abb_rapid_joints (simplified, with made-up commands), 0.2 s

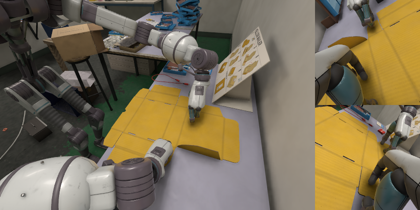R joints 78 44 -55 80 99 -65 -61, 770 -199 4, 1 11 -99, 16 98 11, 17, tips 24 32 134, 25 84 135, 9 54 93. L joints 89 27 -63 70 85 -69 -47, 835 65 18, -1 8 -100, -18 98 8, 31, tips 23 -22 152, 23 -89 147, 9 -56 78. Torso joints 428. Base. Camera 865 -412 533, -29 66 -70, 93 36 -5
T_ROB_R: MoveAbsJ [78.1,43.6,-55.4,80.3,99.2,-65.4,-61.1], v10, fine, tool0;
T_ROB_R: g_MoveTo 16.6;
T_ROB_R: Set_thumb [23.8,32.1,133.5];
T_ROB_R: Set_index [25.5,83.8,135.1];
T_ROB_R: Set_middle [8.6,54.5,93.2];
T_ROB_L: MoveAbsJ [88.8,27.1,-63.3,70.1,84.8,-68.9,-47.4], v10, fine, tool0;
T_ROB_L: g_MoveTo 30.6;
T_ROB_L: Set_thumb [22.7,-21.6,151.6];
T_ROB_L: Set_index [23.4,-89.1,146.7];
T_ROB_L: Set_middle [8.8,-56.1,78.4];
Set_torso [428.4];
Set_base [0.0,0.0,0.0];

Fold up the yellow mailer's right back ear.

T_ROB_R: MoveAbsJ [78.1,42.6,-55.6,79.4,98.7,-65.2,-61.2], v40, fine, tool0;
T_ROB_R: g_MoveTo 16.8;
T_ROB_R: Set_thumb [23.7,32.4,133.4];
T_ROB_R: Set_index [25.3,83.7,135.6];
T_ROB_R: Set_middle [8.6,54.0,93.2];
T_ROB_L: MoveAbsJ [87.3,26.9,-63.0,68.8,85.4,-67.4,-49.5], v60, fine, tool0;
T_ROB_L: g_MoveTo 30.8;
T_ROB_L: Set_thumb [22.2,-23.4,152.0];
T_ROB_L: Set_index [23.0,-92.1,147.9];
T_ROB_L: Set_middle [8.9,-55.2,79.1];
Set_torso [427.5];
